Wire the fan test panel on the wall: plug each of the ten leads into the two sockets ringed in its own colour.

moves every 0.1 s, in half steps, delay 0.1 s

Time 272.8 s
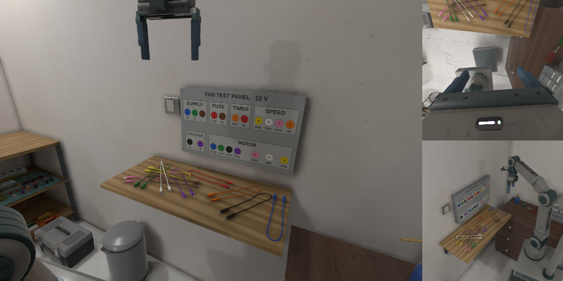C520 R477495369500600499596500472110e422471311

hold
B500500497
B501500489
B502500477
B503500464
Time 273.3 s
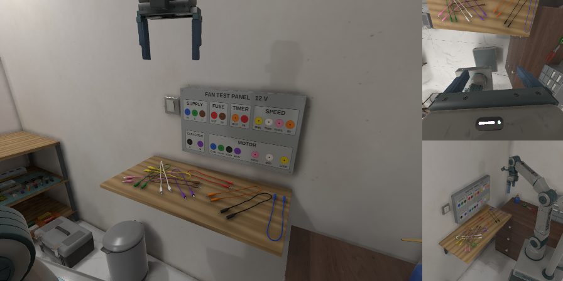C520 R478495368500600499596500471110e422471311

R503500499 B504500454
B504500445
B505500437
B506500429
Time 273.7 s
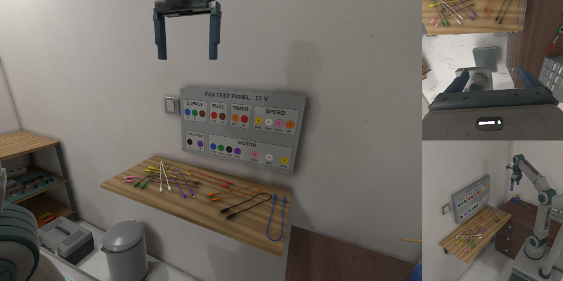C520 R489495359500600499591500458110e425471311

B507500424
B507499419
R501500498 B507499417
B507499416
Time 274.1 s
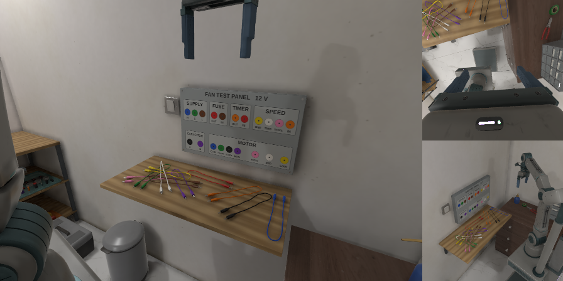C520 R503495343500600499579500439110e430471310

B506499417
B506499419
B506499424
B506499430
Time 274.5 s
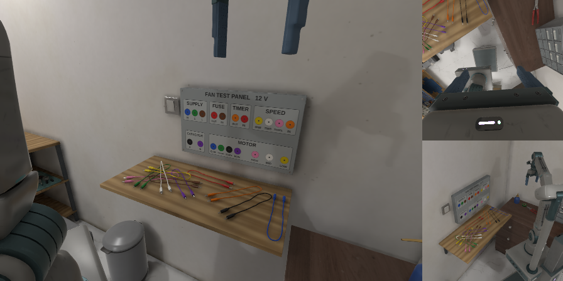C520 R514495323500600499563500422110e435471308

B505499438
B505500446
B504500456
R501500503 B503500466
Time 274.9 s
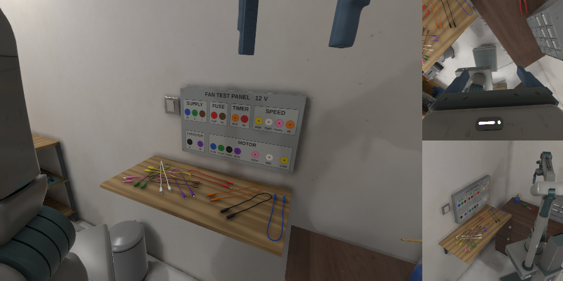C520 R519495306499600499548500413110e439471305

B502500477
B501500489
R499500502
hold
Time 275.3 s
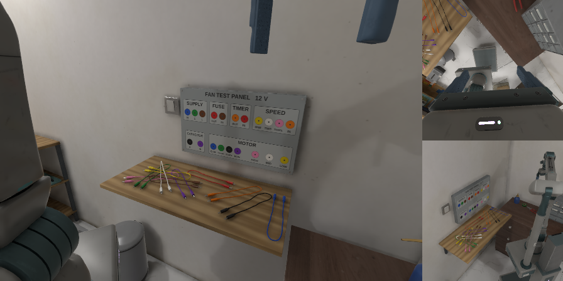C520 R521495301499600499543500410110e440471304

hold
hold
R500500500500500500460
R500500500500500500460
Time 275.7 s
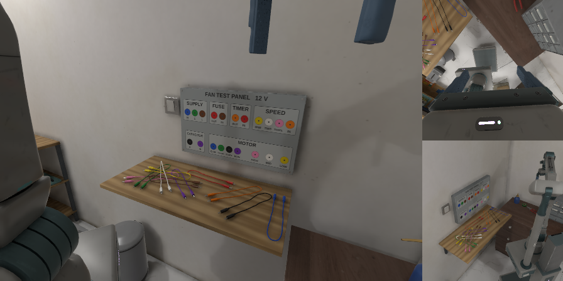C520 R520495301499600499543500410109e440471304

R500500500500500500460
R500500500500500500460
R500500500500500500471
hold
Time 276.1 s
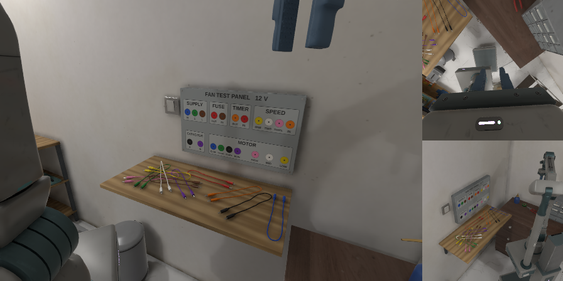C520 R520495302499600499544500410026e440471304

hold
R500502500500498500500
R499504504500496500500
R498512512499488502500
R494522521499478504500
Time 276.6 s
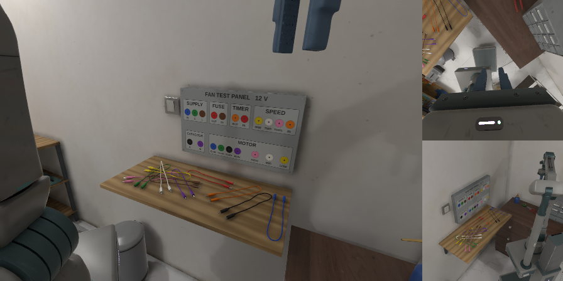C520 R520496302499600499545500411026e440471304

R490540537500464506500
R483558554498450510500
R479576571500436511500
R474590582501428513500
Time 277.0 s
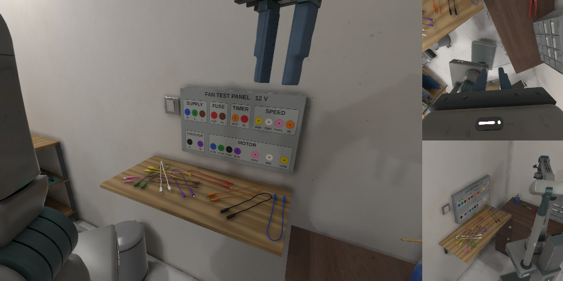C520 R518506311494600497569502428026e438471305

R471600590503424514500
R469606595505424515500
R469610597507424516500
R467610595508424518500
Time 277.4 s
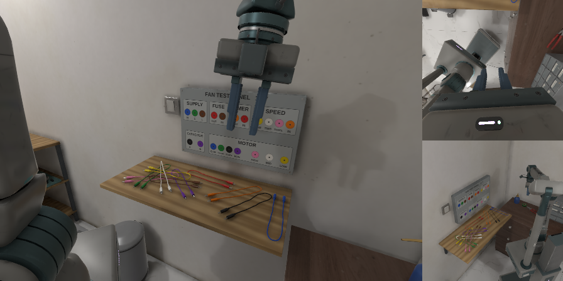C520 R512527330486599495596513475026e437471306

R469608595511424517500
R470608593512424518500
R468608593514424518500
R468608593516426519500
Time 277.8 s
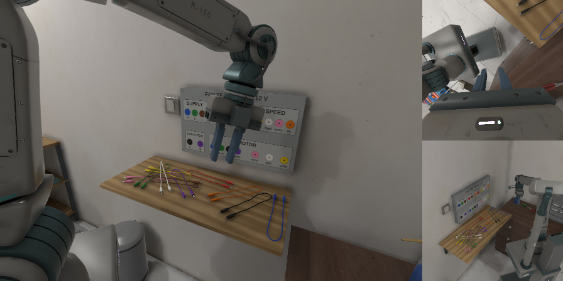C520 R506550349476597491592525530026e445472311

R471608592518428520500
R471608590520428521500
R471608590522428521500
R471606590524428520500
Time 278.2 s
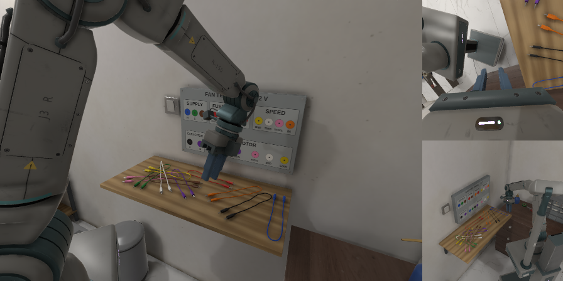C520 R500573368467594488559530575026e461476320

R473606586526428521500
R476604585526430521500
R480596580528434522500
R482586573528436522500
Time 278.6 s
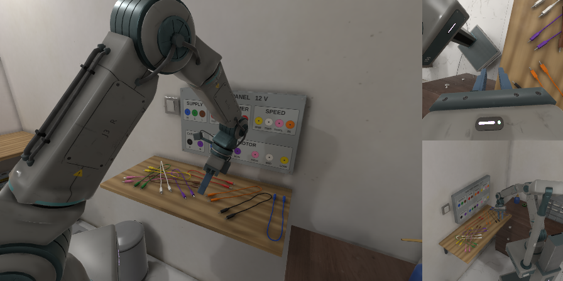C520 R494594386459590485509520598026e479488332

R497568574525446518500
R513552587520458514500
R528540599513472510500
R536532600509484505500
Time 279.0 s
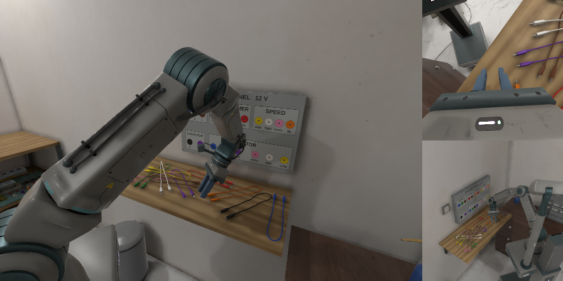C520 R495608403453587483472503596026e494505344

R538522585
R532514566
R519508540
R509504516
